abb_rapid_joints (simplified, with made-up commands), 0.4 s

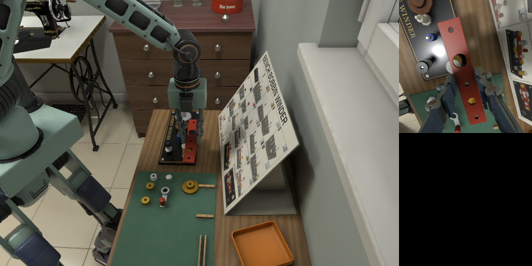R joints -22 30 16 105 -10 47 110, 421 278 913, 0 0 -100, 92 40 0, 31. Torso joints 335. Base. Camera 766 -279 1512, -37 65 -67, 89 46 -4
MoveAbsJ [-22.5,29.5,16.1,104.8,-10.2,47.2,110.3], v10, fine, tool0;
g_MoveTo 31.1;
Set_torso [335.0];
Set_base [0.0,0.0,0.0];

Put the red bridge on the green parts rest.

MoveAbsJ [-11.9,33.6,15.5,101.1,-11.6,46.8,99.6], v300, fine, tool0;
g_MoveTo 0.7;
Set_base [-0.2,0.0,0.0];
